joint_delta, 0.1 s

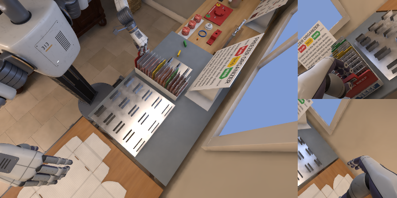R joints 108 78 -63 109 -91 99 -150, 447 -401 465, 0 0 -100, 100 0 0, 96, tips 15 -12 123, 21 106 124, 4 106 125, -13 107 122, -28 104 102. L joints 74 83 -85 135 52 -50 44, 443 266 173, 9 -2 -100, -93 35 -9, 5, tips 15 -36 123, 30 -55 124, 6 -56 124, -10 -43 56, -22 -42 51. Torso joints 711. Base. Camera 707 -277 906, -12 33 -94, 93 37 1

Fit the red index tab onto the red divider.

R501498500497500501499500 L503499502499520497489495t506459476i490518491m498520488r500500500l500500500 T499 B500500500
